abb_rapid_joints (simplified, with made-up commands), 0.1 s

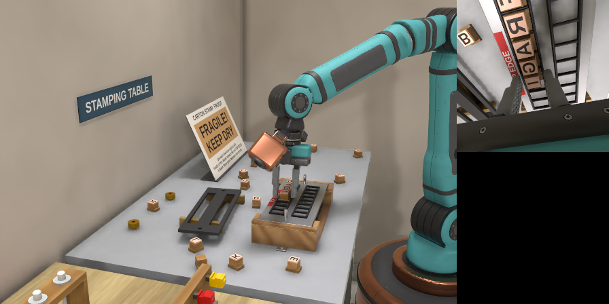R joints -28 1 110 6 63 -47, 591 304 79, 5 13 -99, -95 30 0, 34. Camera 715 1428 527, 1 -96 -29, -100 -1 -1
MoveAbsJ [-27.8,1.1,109.5,6.2,63.4,-46.9], v10, fine, tool0;
g_MoveTo 34.4;

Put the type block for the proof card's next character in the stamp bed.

MoveAbsJ [-27.8,1.2,109.4,6.2,63.5,-46.9], v10, fine, tool0;
g_MoveTo 36.7;
